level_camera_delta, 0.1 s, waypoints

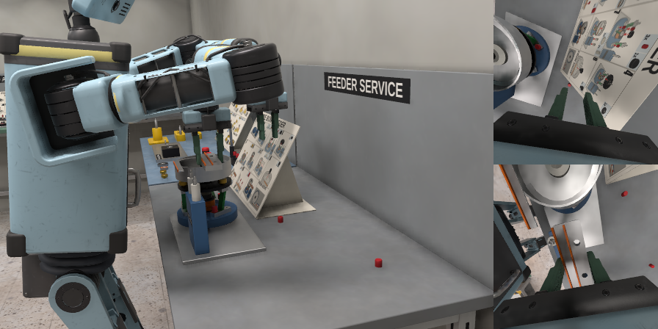R -109 257 1107, -1 100 0, 97 1 23, 43. L 48 249 1335, 0 100 0, 92 1 39, 31. Base. Camera 494, -2 24 97, 100 6 0

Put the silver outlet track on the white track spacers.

R462505491500500500490 L500501500 B500499500
